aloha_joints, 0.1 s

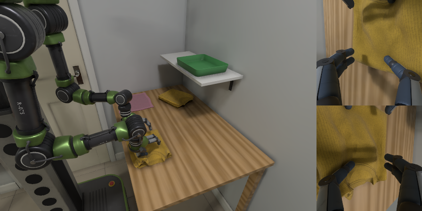R joints 0 -18 114 12 -99 -14, 420 -151 828, 58 33 -75, 77 8 63, 69, tips 0 -43 146, 12 43 146, -12 43 146. L joints -34 -11 107 11 -92 21, 419 -21 827, 59 -31 -74, -77 4 -64, 69, tips 0 44 146, 12 -43 147, -12 -43 147. Torso joints 669. Base. Camera 269 -746 1457, 27 81 -52, 94 -33 -3
[-0.594, -0.184, 1.872, 0.197, -1.601, 0.373, 0.55, 0.000, 0.044, 0.146, 0.012, -0.043, 0.147, -0.012, -0.043, 0.147, -0.006, -0.312, 1.984, 0.206, -1.721, -0.250, 0.54, 0.000, -0.043, 0.146, 0.012, 0.043, 0.146, -0.012, 0.043, 0.146, 0.669, 0.000, 0.000, 0.000]

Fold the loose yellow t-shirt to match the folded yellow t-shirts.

[-0.565, -0.275, 1.950, 0.197, -1.592, 0.342, 0.57, 0.000, 0.046, 0.146, 0.012, -0.042, 0.147, -0.012, -0.042, 0.147, -0.109, -0.374, 2.027, 0.213, -1.680, -0.154, 0.57, 0.000, -0.047, 0.145, 0.012, 0.043, 0.146, -0.012, 0.043, 0.146, 0.669, 0.000, 0.000, 0.000]
